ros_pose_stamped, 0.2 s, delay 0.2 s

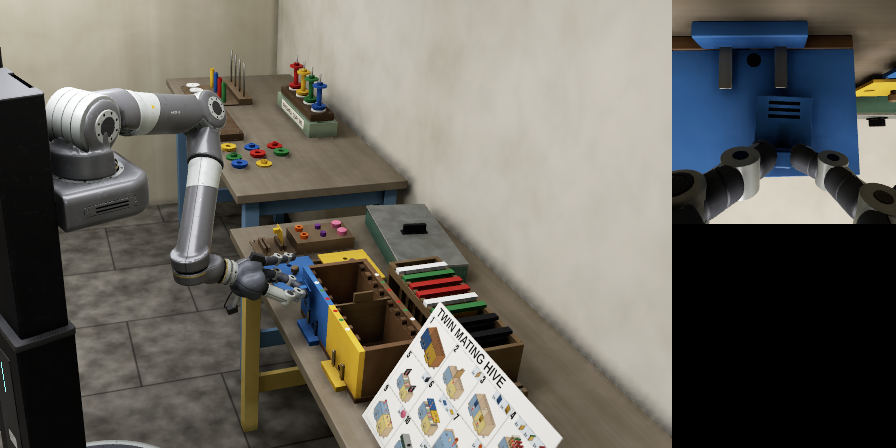R 477 -195 119, 88 -29 -39, 34 94 7, 8, tips 0 -18 175, 30 97 176, 0 14 178, -30 103 174. Base. Camera -535 -1441 1083, 60 67 -44, 76 -64 6
pose: {position: {x: 0.4766, y: -0.1947, z: 0.1192}, orientation: {x: 0.161, y: 0.818, z: -0.067, w: 0.549}}
gripper: {position: 0.0081}
thumb: {thumb_x: 0.0000, thumb_y: -0.0176, thumb_z: 0.1754}
index: {index_x: 0.0303, index_y: 0.0966, index_z: 0.1759}
middle: {middle_x: 0.0000, middle_y: 0.0138, middle_z: 0.1777}
ring: {ring_x: -0.0303, ring_y: 0.1026, ring_z: 0.1736}
base: {forward: 0.0000, left: 0.0000, turn_left: 0.000}

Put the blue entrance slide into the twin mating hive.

pose: {position: {x: 0.4728, y: -0.2222, z: 0.1188}, orientation: {x: 0.161, y: 0.817, z: -0.070, w: 0.550}}
gripper: {position: 0.0000}
thumb: {thumb_x: 0.0000, thumb_y: -0.0050, thumb_z: 0.1699}
index: {index_x: 0.0303, index_y: 0.0962, index_z: 0.1760}
middle: {middle_x: 0.0000, middle_y: -0.0058, middle_z: 0.1685}
ring: {ring_x: -0.0303, ring_y: 0.1078, ring_z: 0.1700}
